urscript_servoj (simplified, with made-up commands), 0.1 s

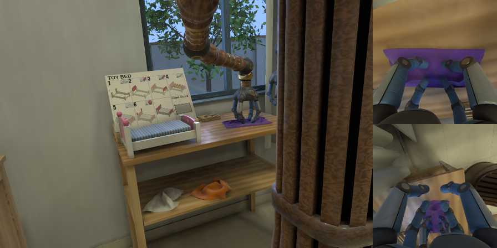R joints 71 77 -102 102 75 -81 -86, 623 -452 854, 0 0 -100, -49 87 0, 46, tips 0 -33 179, 33 0 179, 0 33 179, -33 0 179. L joints -14 72 -95 51 79 -75 7, 675 -258 784, 0 0 -100, -49 87 0, 52, tips 0 36 179, 36 0 179, 0 -36 178, -36 0 179. Torso joints 343. Base. Camera -446 514 1144, 90 -34 -26, -37 -92 -8
right: servoj([1.2438, 1.3513, -1.7824, 1.7848, 1.3058, -1.4155, -1.4946])
right: rq_move(195)
right: set_thumb([0.000, -0.033, 0.179])
right: set_index([0.033, 0.000, 0.179])
right: set_middle([0.000, 0.033, 0.179])
right: set_ring([-0.033, 0.000, 0.179])
left: servoj([-0.2492, 1.2624, -1.6548, 0.8937, 1.3721, -1.3152, 0.1218])
left: rq_move(188)
left: set_thumb([0.000, 0.036, 0.179])
left: set_index([0.036, 0.000, 0.179])
left: set_middle([0.000, -0.036, 0.178])
left: set_ring([-0.036, 0.000, 0.179])
set_torso([0.343])
set_base([0.000, 0.000, 0.0000])

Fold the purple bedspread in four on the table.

right: set_ring([-0.034, 0.000, 0.179])
left: servoj([-0.2514, 1.2719, -1.6798, 0.8925, 1.3934, -1.3003, 0.1251])
left: set_thumb([0.000, 0.035, 0.179])
left: set_ring([-0.036, 0.000, 0.178])
set_base([0.000, 0.000, -0.0003])
